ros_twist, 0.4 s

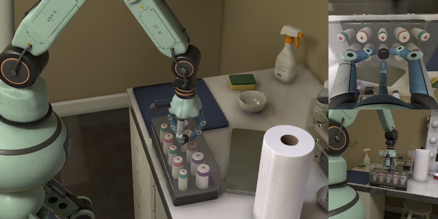R 405 -157 137, 0 0 -100, 48 88 0, 36, tips 0 -27 146, 22 13 147, -23 13 146. Base. Camera 88 -1325 1101, 17 79 -58, 98 -22 0

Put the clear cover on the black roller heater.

twist: {linear: {x: -0.050, y: -0.001, z: 0.179}, angular: {x: 0.00, y: 0.00, z: 0.00}}
gripper: {position: 0.058}
thumb: {thumb_x: 0.000, thumb_y: -0.007, thumb_z: 0.000}
index: {index_x: 0.005, index_y: 0.003, index_z: 0.001}
middle: {middle_x: -0.006, middle_y: 0.004, middle_z: 0.000}
cmd_vel: {linear: {x: 0.000, y: 0.000}, angular: {z: 0.000}}
